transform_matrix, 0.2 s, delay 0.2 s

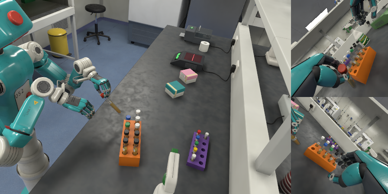R 376 -79 182, 27 22 -94, 96 0 28, 25, tips 10 13 82, 13 48 82, 3 48 83, -8 48 81, -18 50 72. L 391 64 149, 46 -36 -81, -75 35 -57, 11, tips 9 -18 82, 14 -39 83, 2 -39 83, -8 -33 81, -18 -35 72. Camera 603 -570 684, -6 78 -62, 98 15 11
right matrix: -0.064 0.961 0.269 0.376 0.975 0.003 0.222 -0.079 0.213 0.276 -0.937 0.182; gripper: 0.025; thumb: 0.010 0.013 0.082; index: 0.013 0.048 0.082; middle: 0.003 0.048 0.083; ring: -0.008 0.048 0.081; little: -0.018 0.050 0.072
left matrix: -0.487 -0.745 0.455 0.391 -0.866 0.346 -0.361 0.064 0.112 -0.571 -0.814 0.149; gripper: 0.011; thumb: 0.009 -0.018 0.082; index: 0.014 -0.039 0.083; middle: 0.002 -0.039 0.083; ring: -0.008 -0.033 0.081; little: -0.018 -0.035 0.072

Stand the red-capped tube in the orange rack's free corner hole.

right matrix: -0.064 0.961 0.268 0.376 0.975 0.003 0.222 -0.079 0.213 0.276 -0.937 0.182; gripper: 0.024; middle: 0.002 0.048 0.084; ring: -0.008 0.047 0.081
left matrix: -0.364 -0.832 0.420 0.397 -0.888 0.173 -0.427 0.037 0.283 -0.528 -0.801 0.165; gripper: 0.000; thumb: 0.010 -0.029 0.080; index: 0.013 -0.032 0.080; middle: 0.003 -0.036 0.082; ring: -0.008 -0.034 0.081
